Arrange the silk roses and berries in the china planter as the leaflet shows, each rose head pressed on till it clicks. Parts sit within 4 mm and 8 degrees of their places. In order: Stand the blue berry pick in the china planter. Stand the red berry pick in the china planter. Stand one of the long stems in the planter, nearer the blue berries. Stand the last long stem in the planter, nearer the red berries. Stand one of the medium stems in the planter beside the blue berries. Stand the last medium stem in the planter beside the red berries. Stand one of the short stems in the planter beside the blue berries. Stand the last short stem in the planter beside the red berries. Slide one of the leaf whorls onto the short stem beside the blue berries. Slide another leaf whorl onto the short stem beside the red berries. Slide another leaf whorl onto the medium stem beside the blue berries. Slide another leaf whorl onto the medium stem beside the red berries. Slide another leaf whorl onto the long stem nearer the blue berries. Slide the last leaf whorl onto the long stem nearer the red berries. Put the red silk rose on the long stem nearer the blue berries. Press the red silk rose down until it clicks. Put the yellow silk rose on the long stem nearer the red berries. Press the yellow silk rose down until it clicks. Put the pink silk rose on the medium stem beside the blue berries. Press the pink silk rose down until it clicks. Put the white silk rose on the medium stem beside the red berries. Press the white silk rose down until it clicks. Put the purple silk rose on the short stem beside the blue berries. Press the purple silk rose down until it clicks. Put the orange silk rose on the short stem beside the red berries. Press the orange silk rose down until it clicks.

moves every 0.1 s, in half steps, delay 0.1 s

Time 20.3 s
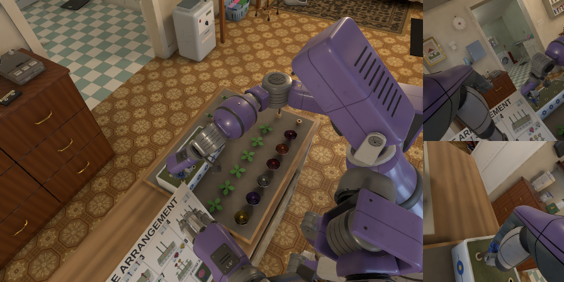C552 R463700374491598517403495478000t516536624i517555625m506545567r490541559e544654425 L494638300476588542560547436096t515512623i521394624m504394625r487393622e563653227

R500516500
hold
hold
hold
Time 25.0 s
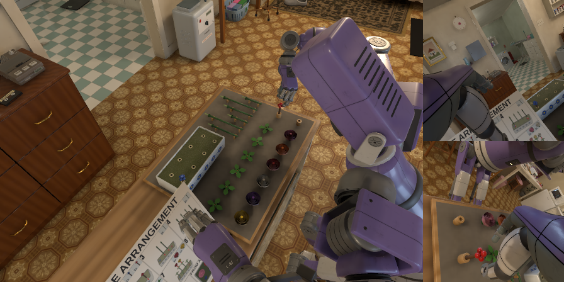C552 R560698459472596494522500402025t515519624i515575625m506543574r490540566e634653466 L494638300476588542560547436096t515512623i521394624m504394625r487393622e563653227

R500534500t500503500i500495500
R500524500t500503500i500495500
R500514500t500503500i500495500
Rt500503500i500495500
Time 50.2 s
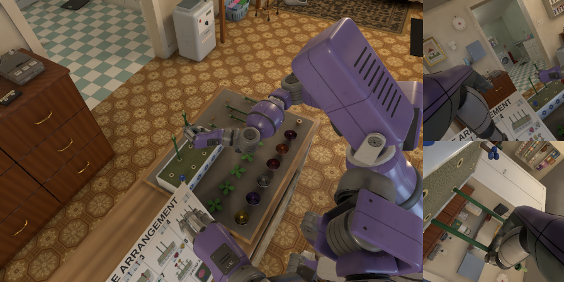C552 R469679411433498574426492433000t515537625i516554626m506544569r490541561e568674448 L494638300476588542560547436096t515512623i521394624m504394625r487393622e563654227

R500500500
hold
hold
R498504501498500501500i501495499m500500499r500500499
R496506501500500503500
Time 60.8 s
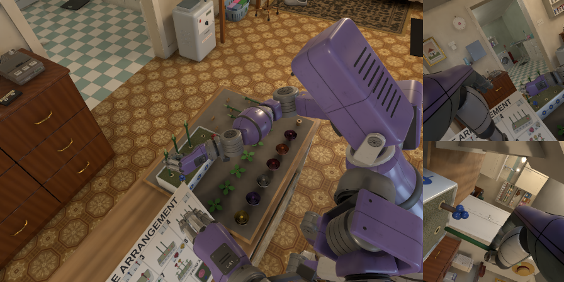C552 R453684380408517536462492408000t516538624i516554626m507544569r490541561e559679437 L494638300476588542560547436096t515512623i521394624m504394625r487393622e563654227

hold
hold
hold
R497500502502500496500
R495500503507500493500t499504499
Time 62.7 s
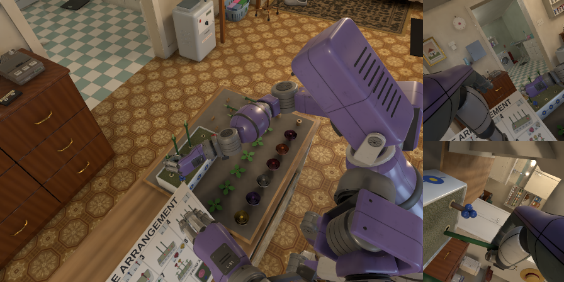C552 R452686381410522537462500408000t515540624i517552625m507544569r490541561e557674438 L494638300476588542560547436096t515512623i521394624m504394625r487393622e563654227

R502502499497500492500t500499500i500501500m500500501r500500501
R503502500496500488500t500494500i499507500m500499504r500499504
R504502499494500485500t500492500i499510500m500500505r500499505
R506502498493500483500
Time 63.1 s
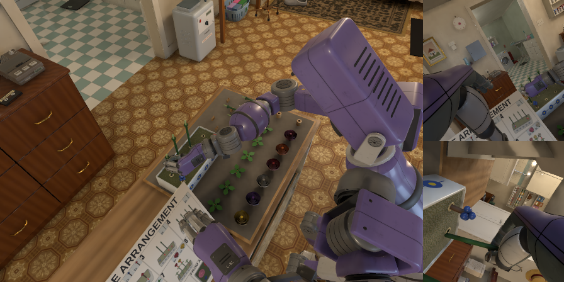C552 R453687381412529537462500408000t515537624i516555625m507543571r490541563e556672438 L494638300476588542560547436096t515512623i521394624m504394625r487393622e563654227

R505502497492500481500
R504502499492500481500
R506502498492500481500
R504502499493500483500
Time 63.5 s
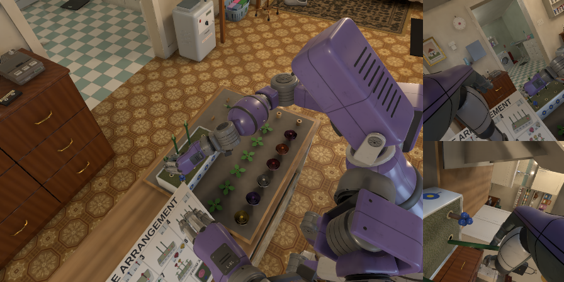C552 R454688380417544534462500408006t515532624i516562625m507544574r490540566e555665439 L494638300476588542560547436096t515512623i521394624m504394625r487393622e563654227

R503500498495500486500
R502502499497500490500
R502500499497500492500
hold
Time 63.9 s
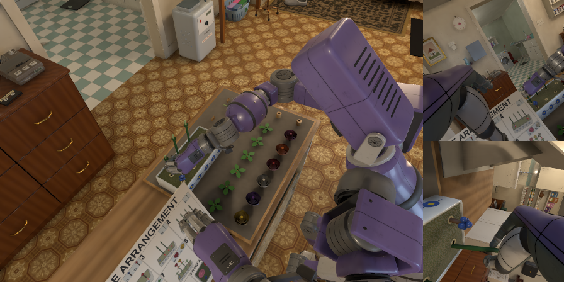C552 R455689380421551533462500408006t515532624i516562625m507544574r490540566e554661439 L494638300476588542560547436096t515512623i521394624m504394625r487393622e563654227

hold
hold
Rt500504500i500497500
hold
Ri500496500
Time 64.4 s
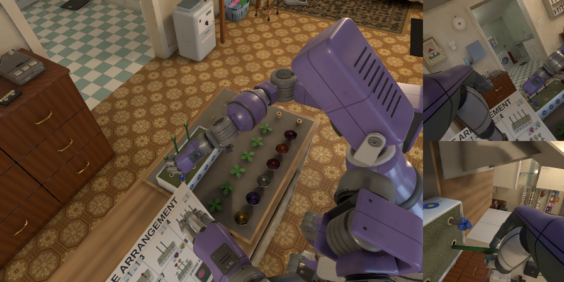C552 R455689380421552533462500408004t515533624i516561625m507544574r490540566e554661439 L494638300476588542560547436096t515512623i521394624m504394625r487393622e563654227

Rt499503500i500496500
Rt499503500i500496500
Ri501496500
Rt501500500i500499500
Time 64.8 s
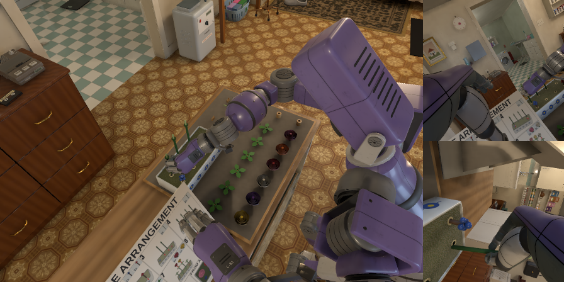C552 R455689380421552533462500408000t515536624i516557626m507544574r490540566e554661439 L494638300476588542560547436096t515512623i521394624m504394625r487393622e563654227

Rt501503499i501496499m500499499r500500498
Rm500500497r500500497
Rt501505499i501495499
Rt500505499m500500497r500500497
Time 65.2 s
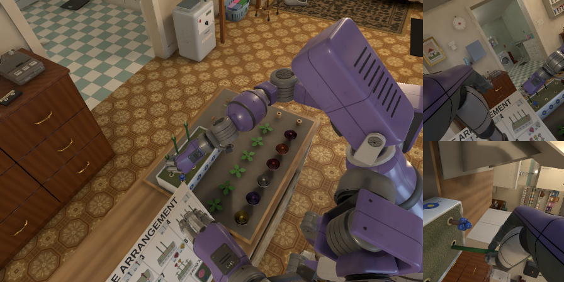C552 R455688380421552533462500408000t515536624i516556626m507544571r490540563e554661439 L494638300476588542560547436096t515512623i521394624m504394625r487393622e563654227

Rm500500497r500501498
Rr500501498
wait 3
R500498500
R500494500
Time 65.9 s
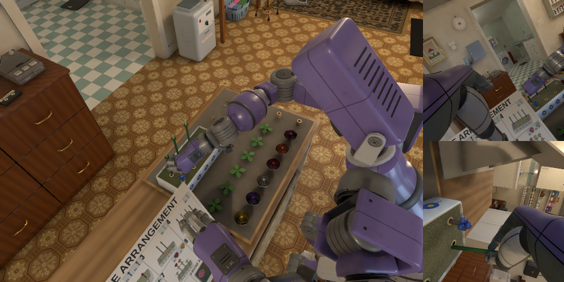C552 R455688380421552533462500408000t515537624i516556626m507544568r490541561e554661439 L494638300476588542560547436096t515512623i521394624m504394625r487393622e563654227

R500490500
R500490500
R498492501496500498500
R497494502491500494500
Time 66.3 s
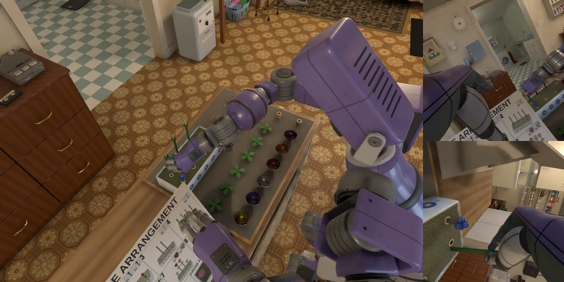C552 R455687380421552533462500408000t515537624i516556626m507544568r490541561e554660439 L494638300476588542560547436096t515512623i521394624m504394625r487393622e563654227

R495496503488500494500
R492496503489500495500
R492496503489500495500
R494496502489500495500
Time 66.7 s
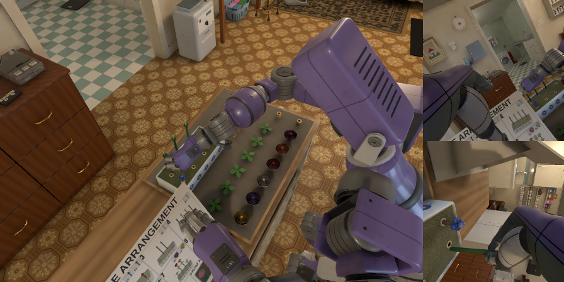C552 R454686380423557529462495408000t515537624i516556626m507544568r490541561e554659439 L494638300476588542560547436096t515512623i521394624m504394625r487393622e563654227

R497498502493500497500
Rt502504499i500496498
hold
hold
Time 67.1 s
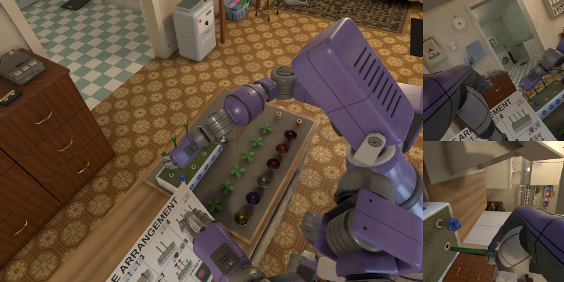C552 R453686381424560526461491408000t515537624i516556626m507544568r490541561e554658439 L494638300476588542560547436096t515512623i521394624m504394625r487393622e563654227

hold
R502506499499500498500
R502510499
R500514500
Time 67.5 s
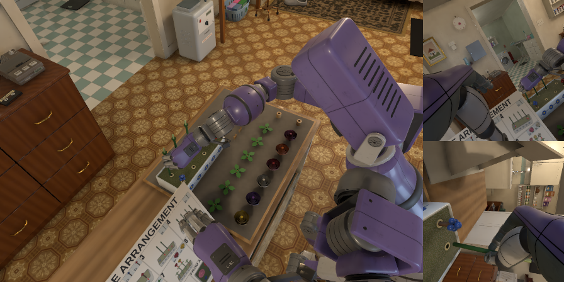C552 R453686380425560526461491408000t516537624i516556625m507544568r490541561e554658439 L494638300476588542560547436096t515512623i521394624m504394625r487393622e563654227

R500514500
R500510500
hold
hold
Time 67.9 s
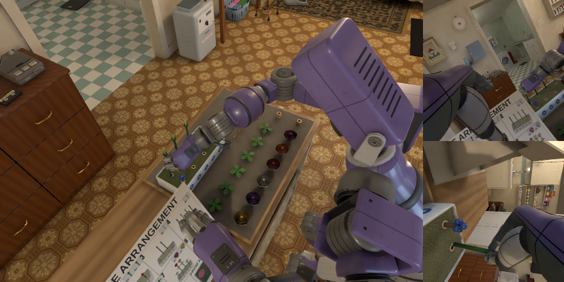C552 R454688380425560526461491408000t516537624i516556625m507544568r490541561e554660439 L494638300476588542560547436096t515512623i521394624m504394625r487393622e563654227

R500500500
R500496500
R500492500
R500488500t500505498
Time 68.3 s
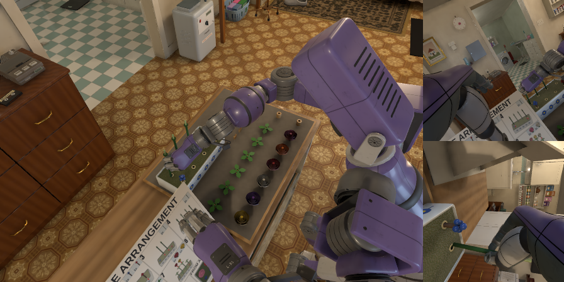C552 R454688380425561526461491408000t516537624i516556625m507544568r490541561e554660439 L494638300476588542560547436096t515512623i521394624m504394625r487393622e563654227

hold
hold
hold
hold
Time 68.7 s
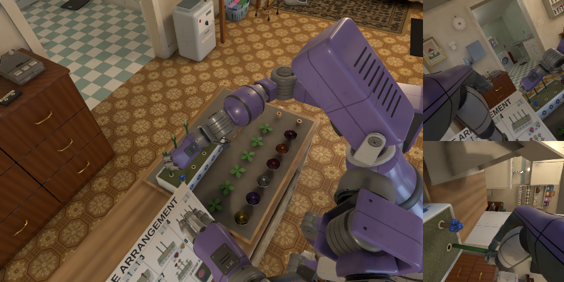C552 R454687380425561526461491408000t516537624i516556625m507544568r490541561e554659439 L494638300476588542560547436096t515512623i521394624m504394625r487393622e563654227

hold
R498500501506500498500
R498502501509500496500
R499504498
R499508498
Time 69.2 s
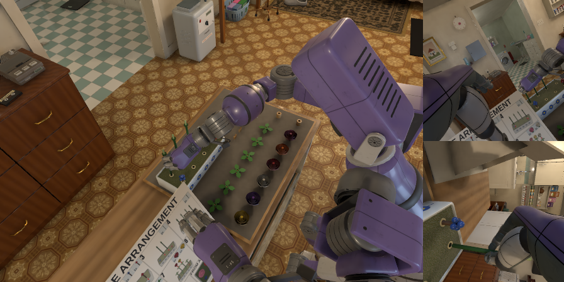C552 R453687380426561528461495408000t516537624i516556625m507544568r490541561e553657438 L494638300476588542560547436096t515512623i521394624m504394625r487393622e563654227

R500510500
R500510500t499504499
R500508500
hold
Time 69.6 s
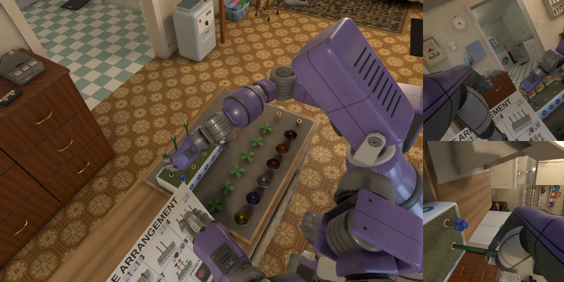C552 R453689380426561528461495408000t515537624i516556625m507544568r490541561e553658438 L494638300476588542560547436096t515512623i521394624m504394625r487393622e563654227

hold
hold
R500508500
R500520500e499504498
R500532500
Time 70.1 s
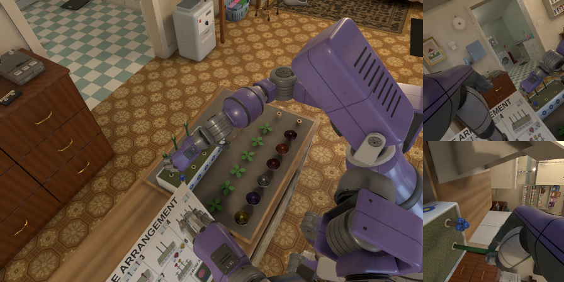C552 R453690380426561528461495408000t515537624i516556625m507544568r490541561e553659438 L494638300476588542560547436096t515512623i521394624m504394625r487393622e563654227

R500538500
R500536500
R500528500
R502516499
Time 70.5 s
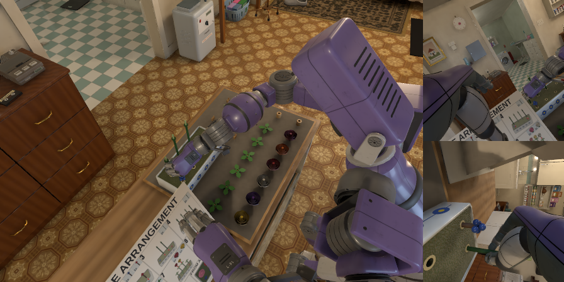C552 R453697381426561528461495408000t515537624i516556625m507544568r490541561e553663437 L494638300476588542560547436096t515512623i521394624m504394625r487393622e563654227

hold
R500500500
hold
Ri500497499
Rt500501500i500499500
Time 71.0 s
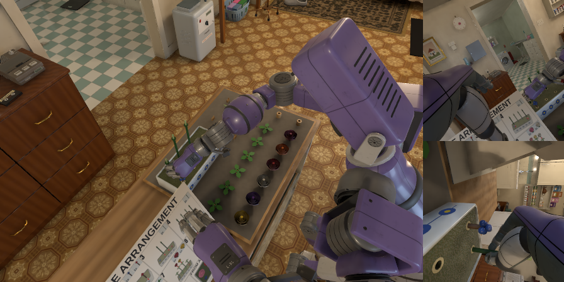C552 R453699380426561528461495408000t515537624i516556625m507544568r490541561e554664437 L494638300476588542560547436096t515512623i521394624m504394625r487393622e563654227

R501498502t500499500i500501500
Rt500498500i500501500
R504496499t500498500i500502500
R517484493t500497500i500503500
R533468491t500495500i499506500m500500501r500500501
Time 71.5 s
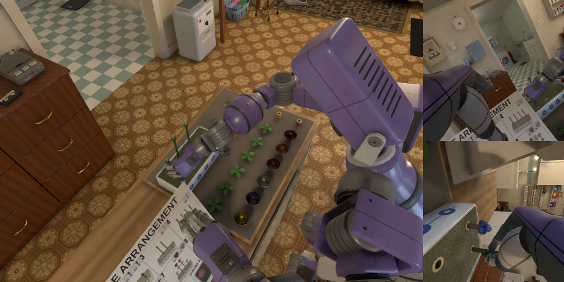C552 R454698380426561528461495408001t515534624i516558625m507544568r490541561e554664438 L494638300476588542560547436096t515512623i521394624m504394625r487393622e563654227

R554460503500502493500t500492500i499509500m500500502r500499503
R573462524497504485500i499508500m500499504r500499504
R582478547494506477500
R582490564491508474500m499500503r500500502
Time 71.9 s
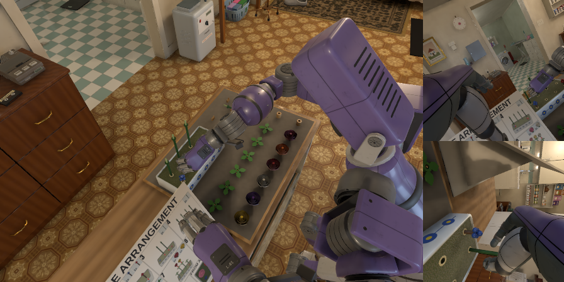C552 R467691383430566528459497409013t515527624i515566625m507543571r490540564e558660444 L494638300476588542560547436096t515512623i521394624m504394625r487393622e563654227

R583496576491510470500e569466559
R582496574491510470500m500500502r500500501e569464552
R582498577492510469500m500500501
R580500578492508469500
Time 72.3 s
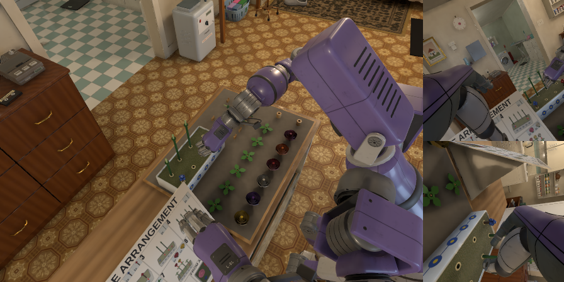C552 R487690400450582528452501412014t515526624i515568625m506543574r490540566e576652458 L494638300476588542560547436096t515512623i521394624m504394625r487393622e563654227

R570502585491508470500
R560506592491508470500
R549510600490510468500
R540514604491510467500e541492513
